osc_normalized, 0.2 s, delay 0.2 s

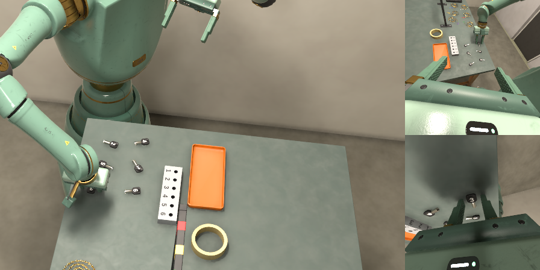R 382 -418 16, -18 29 -94, -85 -53 0, 38. L 339 -21 313, 22 -80 -56, -97 -25 -3, 110. Camera 1117 -1028 1346, -36 55 -75, 76 64 11

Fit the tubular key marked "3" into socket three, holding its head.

[0.002, -0.001, -0.004, 0.000, 0.000, 0.000, 1.00, 0.000, 0.000, 0.000, 0.000, 0.000, 0.000, -1.00]
